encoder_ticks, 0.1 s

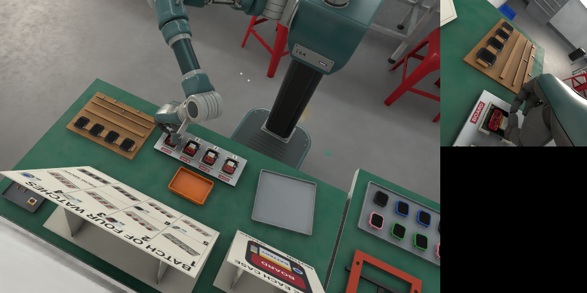R joints 111 39 -123 102 -98 99 -34, 527 -232 25, 0 0 -100, 5 -100 0, 0, tips 17 37 107, 20 53 108, 6 43 69, -10 41 61, -22 40 56. Torso joints 552. Base. Camera 892 92 827, -45 -19 -87, -53 85 9
3313,2486,649,3209,929,3174,1660,0,17,37,107,20,53,108,6,43,69,-10,41,61,-22,40,56,552,0,0,2048

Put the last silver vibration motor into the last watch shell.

3307,2465,652,3208,941,3174,1680,0,18,39,105,20,50,107,6,43,69,-10,41,62,-21,40,56,552,0,0,2048
